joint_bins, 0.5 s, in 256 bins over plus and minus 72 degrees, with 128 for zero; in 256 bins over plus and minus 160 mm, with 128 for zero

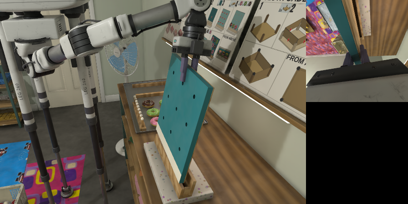R joints -38 111 -89 43 -89 113 -106, 599 537 1184, 19 -16 -97, -7 98 -18, 19. Torso joints 686. Base. Camera 1241 321 1430, -89 15 -44, 17 98 -2

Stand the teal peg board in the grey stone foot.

124 127 127 123 127 128 126 0 128 128 128 128
